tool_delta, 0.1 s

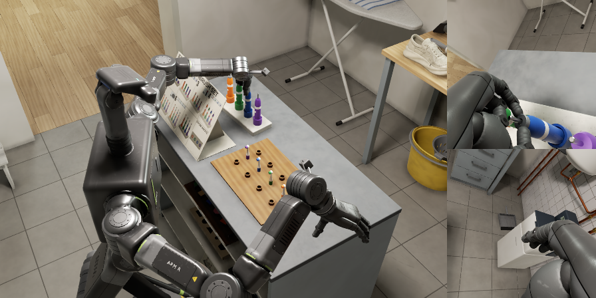R 271 1009 763, 0 100 0, 100 0 4, 96, tips 15 -12 123, 21 106 124, 4 106 125, -13 107 122, -28 104 102. L 70 1242 1700, 1 100 0, -18 0 -98, 5, tips 17 -32 106, 18 -60 108, 7 -44 65, -10 -42 57, -22 -41 52. Base. Camera 1398, -2 68 73, 100 3 0

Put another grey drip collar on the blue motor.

R500500500500500500500 L501500501500500500502t500502500i500498500m500500500r500500500l501501501 B500500500
